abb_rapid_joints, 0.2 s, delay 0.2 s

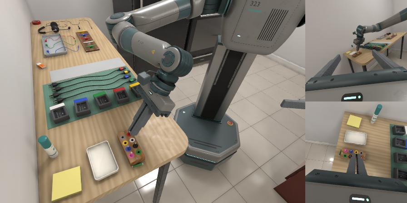R joints 70 50 -73 108 48 -99 -84, 667 -384 76, 35 -36 -87, -71 -71 0, 5. L joints 33 31 -22 108 107 -58 128, 598 51 215, 14 -99 -7, -99 -14 -8, 128. Torso joints 659. Camera 965 -260 514, -71 -16 -69, -27 96 6
T_ROB_R: MoveAbsJ [69.9,50.4,-73.0,107.8,48.1,-99.4,-83.9], vmax, fine, tool0;
T_ROB_R: g_MoveTo 5.4;
T_ROB_L: MoveAbsJ [32.8,31.1,-22.4,107.6,106.7,-58.3,127.8], vmax, fine, tool0;
T_ROB_L: g_MoveTo 128.0;
Set_torso [659.2];

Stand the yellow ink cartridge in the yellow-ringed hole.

T_ROB_R: MoveAbsJ [69.5,50.6,-72.9,105.5,48.1,-97.3,-85.6], vmax, fine, tool0;
T_ROB_R: g_MoveTo 0.0;
